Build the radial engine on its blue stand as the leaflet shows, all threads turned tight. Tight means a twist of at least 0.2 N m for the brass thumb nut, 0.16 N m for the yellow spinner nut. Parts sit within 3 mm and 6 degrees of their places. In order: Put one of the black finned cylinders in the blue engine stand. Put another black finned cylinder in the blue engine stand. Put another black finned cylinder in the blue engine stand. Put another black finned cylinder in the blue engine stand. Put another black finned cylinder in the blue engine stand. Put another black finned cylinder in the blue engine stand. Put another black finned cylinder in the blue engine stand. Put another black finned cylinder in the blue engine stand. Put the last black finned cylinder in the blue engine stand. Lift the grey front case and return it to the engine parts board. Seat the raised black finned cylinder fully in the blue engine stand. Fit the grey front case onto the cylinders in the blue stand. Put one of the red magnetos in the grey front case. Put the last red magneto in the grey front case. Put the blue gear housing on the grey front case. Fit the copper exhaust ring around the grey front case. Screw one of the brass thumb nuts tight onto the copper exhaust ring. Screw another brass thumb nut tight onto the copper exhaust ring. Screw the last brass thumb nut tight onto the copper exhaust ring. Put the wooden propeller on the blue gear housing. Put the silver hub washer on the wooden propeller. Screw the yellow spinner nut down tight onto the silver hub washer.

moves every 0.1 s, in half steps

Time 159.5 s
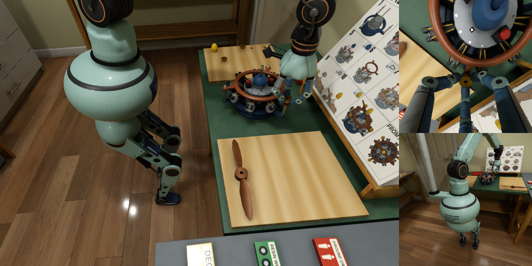C548 R561611382501600500597499523018t500483645i515509645m486508646e496498414

R499502501501610501500
R499502501501610501500
R499502504500610500500
R499502504500612500500
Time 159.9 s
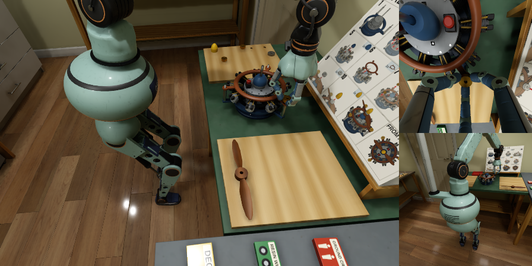C548 R560611382501600500583499444018t500483645i515509645m486508646e496498414

R500502503501610501500
R502502504501610501500
R502502504500608500500
R502502504500612500500
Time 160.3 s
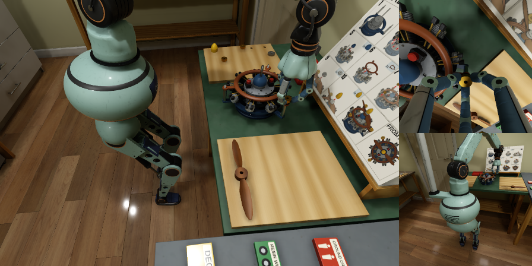C548 R560611382500600500525500403018t500483645i515509645m486508646e496499414

R503502503500612500500
R503502503500610500500
R503502503500610500500
R503502503500610500500i469481475m532480473
